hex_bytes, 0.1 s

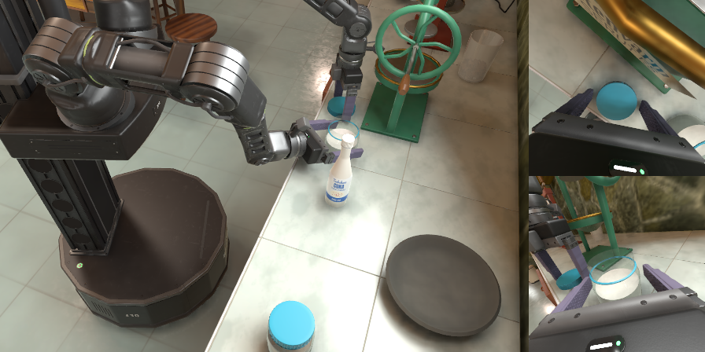R 218 778 825, 87 26 41, 42 0 -91, 110. L 233 799 988, 0 100 0, 10 0 -100, 101. Camera 815, 1 75 66, 100 -1 0

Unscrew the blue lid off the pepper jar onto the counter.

7F78017DB80080080000A8008027D5800800800145
